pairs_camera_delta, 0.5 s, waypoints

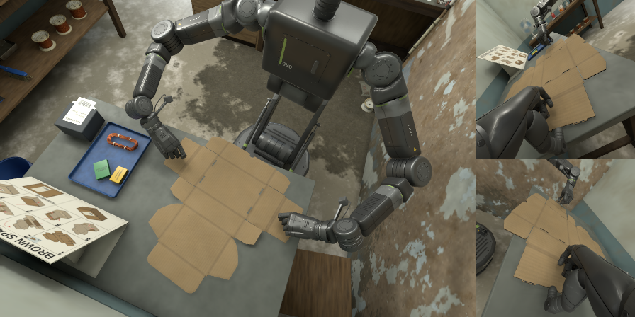R -240 -24 973, 5 49 87, 71 60 -37, 28, tips 16 17 106, 16 77 108, 6 44 74, -10 40 66, -22 39 60. L 188 232 878, -15 36 92, 93 38 0, 29, tips 16 -17 107, 16 -77 108, 6 -44 75, -10 -40 66, -22 -39 60. Base. Camera 900, 4 -41 -91

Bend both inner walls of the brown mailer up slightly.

R: position x=+1 y=+2 z=+15 grip=+1 thumb thumb_x=+1 thumb_y=+1 thumb_z=+0 index index_x=+0 index_y=+0 index_z=+0 middle middle_x=+0 middle_y=+0 middle_z=+0 ring ring_x=+0 ring_y=+0 ring_z=+0 little little_x=+1 little_y=+0 little_z=-1 | L: position x=-4 y=+4 z=+14 rotation rx=+0.0 ry=+0.2 rz=+0.4 grip=-1 thumb thumb_x=+0 thumb_y=+0 thumb_z=+0 index index_x=+0 index_y=+0 index_z=+0 middle middle_x=+0 middle_y=+0 middle_z=-1 ring ring_x=+0 ring_y=+0 ring_z=+0 little little_x=+1 little_y=+0 little_z=-1 | base forward=+0 left=+0 turn_left=+0.0
